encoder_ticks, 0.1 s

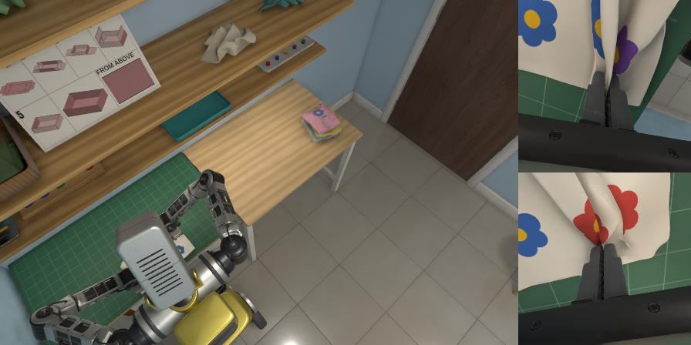R joints 89 25 -126 99 -106 53 -12, 426 -113 787, 12 1 -99, 99 5 12, 2. L joints 84 36 -125 119 -126 62 9, 346 141 786, 17 2 -99, -98 -5 -17, 3. Torso joints 426. Base. Camera -280 -73 2303, 38 -32 -86, -68 -73 -3
3062,2337,618,3171,847,2649,1910,2,3005,2455,631,3400,614,2751,2155,3,426,0,0,2048

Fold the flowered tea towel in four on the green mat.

3052,2329,628,3131,914,2660,1846,0,3012,2454,639,3358,713,2725,2075,0,426,0,0,2048
